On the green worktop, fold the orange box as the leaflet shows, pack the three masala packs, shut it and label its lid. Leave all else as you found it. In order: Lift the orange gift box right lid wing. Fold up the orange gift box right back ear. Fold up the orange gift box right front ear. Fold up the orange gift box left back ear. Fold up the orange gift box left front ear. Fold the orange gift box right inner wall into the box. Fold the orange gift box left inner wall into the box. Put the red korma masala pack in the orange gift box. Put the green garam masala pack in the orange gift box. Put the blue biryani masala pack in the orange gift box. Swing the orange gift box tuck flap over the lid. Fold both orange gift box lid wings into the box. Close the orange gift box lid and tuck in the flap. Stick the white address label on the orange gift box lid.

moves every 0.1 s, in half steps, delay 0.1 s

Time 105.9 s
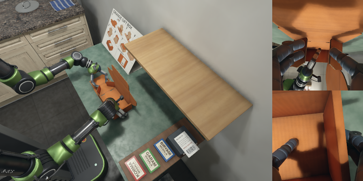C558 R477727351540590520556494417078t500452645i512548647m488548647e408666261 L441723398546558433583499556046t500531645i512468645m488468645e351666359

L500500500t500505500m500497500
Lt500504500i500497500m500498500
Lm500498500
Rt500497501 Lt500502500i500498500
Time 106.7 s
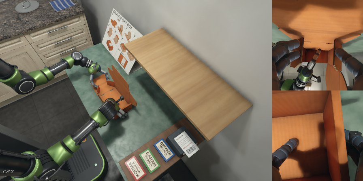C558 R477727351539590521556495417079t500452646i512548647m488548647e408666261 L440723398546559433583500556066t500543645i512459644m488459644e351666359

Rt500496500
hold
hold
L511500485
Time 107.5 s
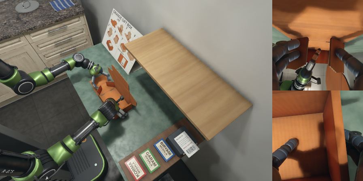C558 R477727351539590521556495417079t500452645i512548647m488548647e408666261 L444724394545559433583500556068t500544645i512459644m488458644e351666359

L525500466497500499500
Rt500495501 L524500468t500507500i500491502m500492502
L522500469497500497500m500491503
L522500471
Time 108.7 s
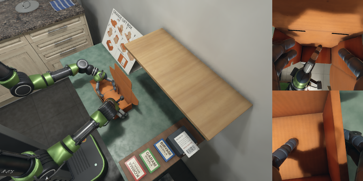C558 R477727351539590521556495417079t500451646i512548647m488548647e408666261 L453724382547556432583499556080t500549645i512451646m488453647e351666356

L499500503
L490498517501500502500m500497499
L477496533503500503500t500504500i500498500m500496499
Rt500495500 L467494546506500504500i500497500
L463494550507500506500t500504500m500495500
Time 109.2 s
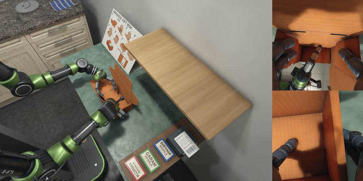C558 R477727351539590521556495417080t500450646i512548647m488548647e408666261 L451723384547557432583500556081t500549645i512450646m488452647e351666356

L463494550507500506500t500504500m500496500
L466494549506502504500t500502500
L477498533m500499500
L488500518503500501500
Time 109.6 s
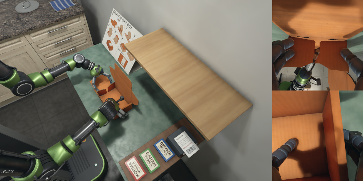C558 R477727351539590521556495417080t500451645i512548647m488548647e408666261 L445722393545561434583500556088t500554645i512448646m488448646e351666357

hold
hold
hold
Lm500501500
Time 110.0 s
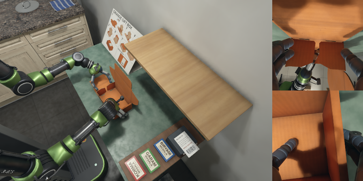C558 R477727351539590521556495417080t500451645i512548647m488548647e408666261 L443722395545562435583499556089t500554645i512448646m488447646e351666358

L498500501500504500500t500495500i500505500m500505500
L485496506507514497500t500488495i500513494m500512495
L473494513516526496500t500488494i500513493m500512493
Rt500495500 L466492517520536491500t500486487i500514486m500514487
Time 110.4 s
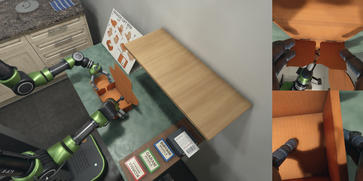C558 R477727351539590521556495417080t500451645i512548647m488548647e408666261 L442722396543562434584499554078t500549645i512453645m488453646e351666358

L467492518520540491500t500491494i500503498m500505498
L469492520522540491500t500491498i500505499m500506499
L474490522522540491500t500496494i500504495m500504494
L479490522523540488500t500498494i500503493m500503493
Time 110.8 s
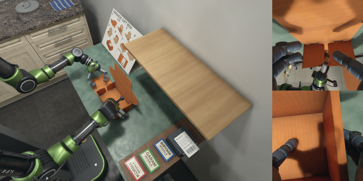C558 R477727351539590521556495417080t500451645i512548647m488548647e408666261 L436721398532569435594488533053t500534636i512464638m488464639e353665361

L481492521523538488500i500501494m500501494
L483492522524538490500t500498499i500501500m500501500
L485494521522538491500t500490496i500507497m500507497
L488496523522538491500t500500499i500500499m500501499
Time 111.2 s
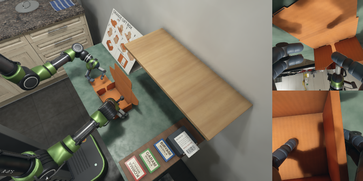C558 R477727351539590521556495417080t500451645i512548647m488548647e408666261 L432720402522576439597479508046t500532630i512469631m488468632e355665365

L489498520522540491500t500503500m500499499
L491500519524540490500i500497501
L493500520524540490500
L494504518522538491500
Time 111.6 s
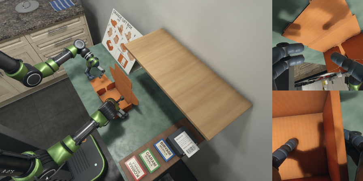C558 R477727351539590521556495417080t500451645i512548647m488548647e408666261 L430719406513584446595474481044t500531629i512470630m488470630e358664370

L496506517521538489500
L495512515521538489500
Rt500495501 L497514514521538489500
L498516512524538490500
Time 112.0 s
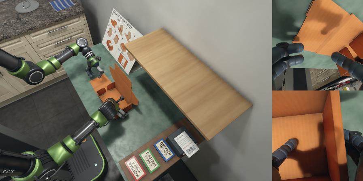C558 R477727351539590521556495417080t500451645i512548647m488548647e408666261 L429721409507590456585472456045t500532629i512469631m488469630e361663372

L499518509524540490500
L500520506524540490500
L500520506524538490500
Rt500495500 L500520504523538488500
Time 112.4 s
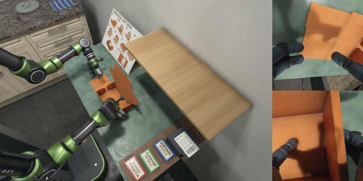C558 R477727351539590521556495418079t500451646i512548647m488548647e408666261 L429723411504594467572475436045t500532629i512469631m488469630e363662374

L499518503523538488500
L496516502523538488500
L496514502521536489500
L496510502515526494500
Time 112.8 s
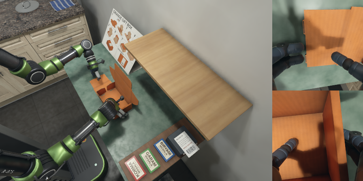C558 R477727351539590521556495418079t500451646i512548647m488548647e408666261 L429727413505598482551482416045t500532629i512469631m488469630e363662372

hold
Rt500495500
hold
hold
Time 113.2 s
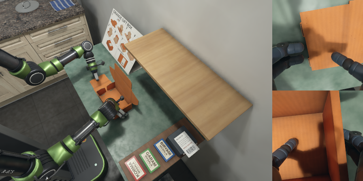C558 R477727351539590521556495418080t500451646i512548647m488548647e408666261 L428729413506599488540486409045t500532629i512469631m488469630e363663371

L500508500
L499514498
L497518499
L499518498
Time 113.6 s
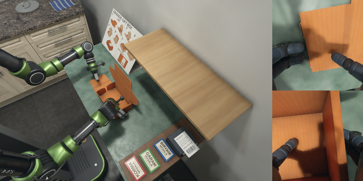C558 R477727351539590521556495417080t500451645i512548647m488548647e408666261 L428730413506599488540486409045t500532629i512469631m488469630e363663371

L501512497
L504506494
L506506489
L508504488
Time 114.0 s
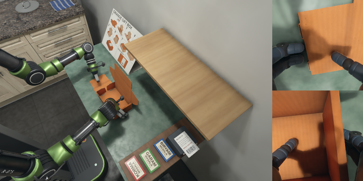C558 R477727351539590521556495417080t500451645i512548647m488548647e408666261 L428731413506599488540487410045t500532629i512469630m488469630e363662371

L507504486i500499501
L508504488498500496500
L504500490495500489500
L501498493493502479500i500504501m500500501
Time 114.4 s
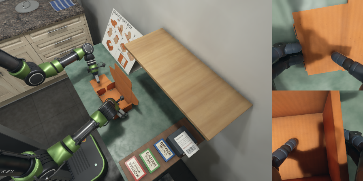C558 R477727351539590521556494417079t500451645i512548647m488548647e408666261 L430731411507599488541487410048t500532629i512465630m488469630e363663371

L500494496492502471500
Rt500494500 L500492496493504468500i500507500
L500492496492504466500i500508499
L500490496492504466500i500509498
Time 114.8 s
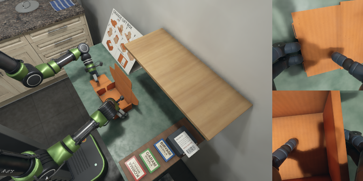C558 R477727351539590521556494417079t500451645i512548647m488548647e408666261 L430730411522596485537477410049t500532629i512464632m488468631e359664369

L500490496492506466500i500511498
L498490494494506466500i500512497m500501500
L500490494496508465500i500513497
L500492494495508463500i500514496
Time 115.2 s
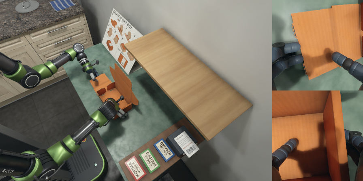C558 R477727351539590520556494417079t500452645i512548647m488548647e408666261 L429728411539590481530468410049t500532629i512463632m488468631e356664367

Rt500493501 L500492494495510463500i500514496m500501500
L501494491496508465500i500515496
L504496490497492477500i500515497
Rt500492500 L509500490497476488500
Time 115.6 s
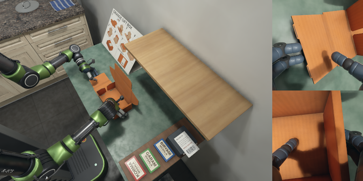C558 R477727351539590521556494417078t500452646i512548647m488548647e408666261 L429726411556579478519461410047t500532629i512466630m488469631e354665367

L511502489498464496500i500514498
L512502488499460498500
Rt500491500 L512500488498458501500i500513498
L512502488498458501500
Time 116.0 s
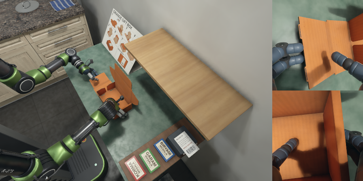C558 R477727351539590521556494417079t500452646i512548647m488548647e408666261 L431726411564576491536460416046t500532629i512469630m488469631e350666360

L513502490498458501500
Rt500491499 L513502490499458498500
L515502489499458498500i500510498
L515502489499460498500i500510499
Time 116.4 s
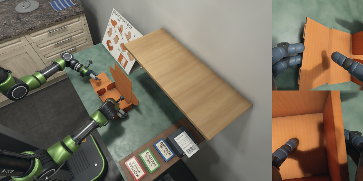C558 R477727351539590521556494417079t500451646i512548647m488548647e408666261 L432726411564576508556460428045t500532629i512471630m488469631e345666350

L514496487497472499500i500509499
L513492486
L513492484494508500500
L509496481492524501500
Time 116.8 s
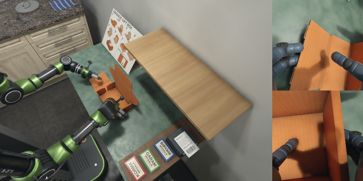C558 R477727351539590520556494417079t500451645i512548647m488548647e408666261 L434724411562576517567460437046t500532629i512469630m488469631e341666344

L509498479488536503500
L507494486488536503500i500505499
L505484487491532504500i500501500
L505472487493526503500i500498500
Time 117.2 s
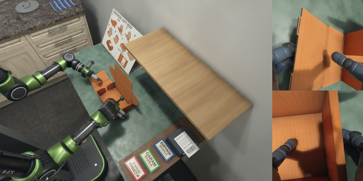C558 R477727351539590521556495417081t500449645i512548647m488548647e408666261 L436723407563578500554456428041t500532629i512477629m488469631e345666350

L510454483494516502500i500497500
L516438476i500496500
Rt500493501 L523428467i500496500
Rt500494501 L528426458i500496500
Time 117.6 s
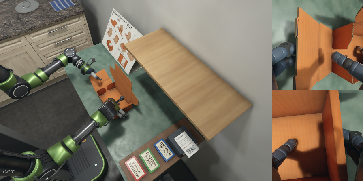C558 R477727351539590520556494417081t500450645i512548647m488548647e408666261 L438715404561578492548455425044t500532629i512473630m488469631e346666352

L535430450i500497500
L537438450
Rt500494500 L528460462i500499500
hold
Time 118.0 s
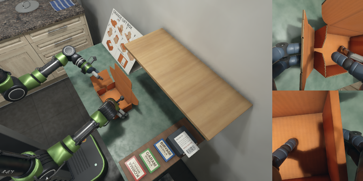C558 R477727351539590521556495417080t500450646i512548647m488548647e408666261 L443704396561579492548455425046t500532629i512469630m488469631e344666349

hold
Lm500500499
Li500501500
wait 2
L501500502
hold
Rt500494499 Lm500501499
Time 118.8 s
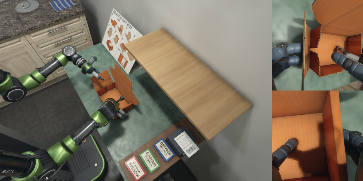C558 R477727351539590521556495417080t500450646i512548647m488548647e408666261 L445702394562578492548455425046t500532629i512469630m488468630e343666349

hold
Lm500501500
Rt500495500
hold
L499494503
L499484503m500501500
L495492509500504506500
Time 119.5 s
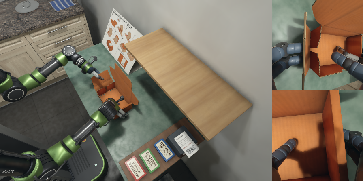C558 R477727351539590521556494417080t500450645i512548647m488548647e408666261 L445701394562578492548455425046t500532629i512469630m488469630e343666349

L485520521503510518500
Rt500495501 L474552535504514529500
L465570545507516536500
L462576549506518541500
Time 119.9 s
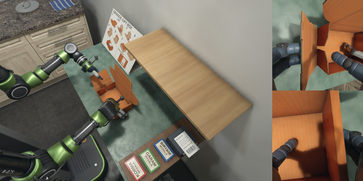C558 R477727351539590521556494417080t500451645i512548647m488548647e408666261 L441706398552585490548461421046t500532629i512469630m488469630e346666352

Rt500495501 L461576551507518543500
L460574549506518541500m500499500
L463568546506518539500
Rt500495500 L466560543505518537500
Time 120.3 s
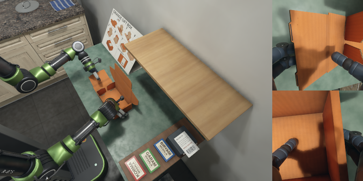C558 R477727351539590521556495417080t500451646i512548647m488548647e408666261 L434720407529595489547476415046t500532629i512469630m488469630e354665361

L472550536502518536500
L479536526500516530500
L489520515
hold
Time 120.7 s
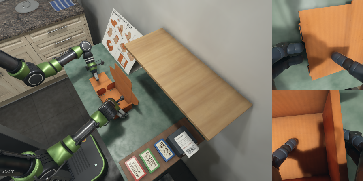C558 R477727351539590521556495417080t500451646i512548647m488548647e408666261 L429728413508599487541485410046t500532629i512469630m488469630e361663370

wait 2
Rt500495500
hold
L500504500
L500510500
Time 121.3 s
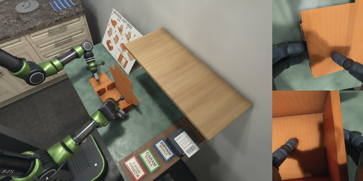C558 R477727351539590521556495417080t500451646i512548647m488548647e408666261 L428729413506599487541486410046t500532629i512469630m488469630e363663371

L500516500
L501518502
L502516499
L503510497
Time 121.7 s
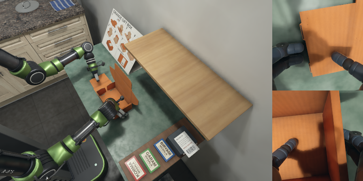C558 R477727351539590521556495417080t500451645i512548647m488548647e408666261 L428731413506599487541486410046t500532629i512469630m488469630e363662372

L505506491m500500501
L507506491i500499501
L506506489
L506506489
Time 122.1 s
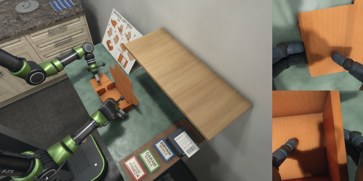C558 R477727351539590521556495417080t500451645i512548647m488548647e408666261 L429732413506599488541487410046t500532629i512469630m488469630e363662372

L506506489
L506506489
L506504489498502494500
L502500490495502483500i500503502m500501502
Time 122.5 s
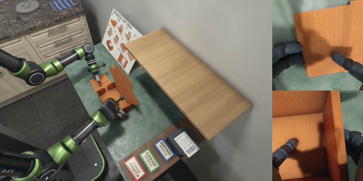C558 R477727351539590521556494417079t500451645i512548647m488548647e408666261 L430731411506599488541487410048t500532629i512466630m488469630e363662371

L501496493494504474500i500505502
L500494494491504469500i500506501
L500494494490504467500i500507500
L500492494490504467500i500509499m500502501
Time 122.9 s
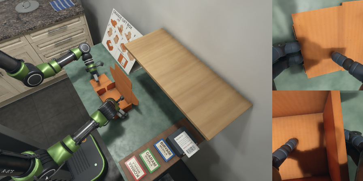C558 R477727351539590521556494417079t500451645i512548647m488548647e408666261 L430730411520597485537479410049t500532629i512464632m488468631e360663369

L500492494492504466500
Rt500494500 L500492494494506466500i500510498m500502500
L499492492494508466500i500511497
L499492492493508464500i500512496
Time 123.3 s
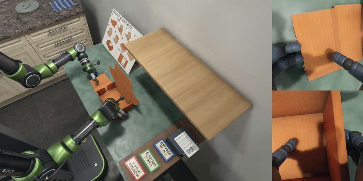C558 R477727351539590521556494417079t500452645i512548647m488548647e408666261 L430729411536591482531470410049t500532629i512464632m488468632e357664368

L499492492495508463500
L497492493495508463500i500512497m500501499
Rt500493500 L499494492496500471500m500499499
L503498492497484484500
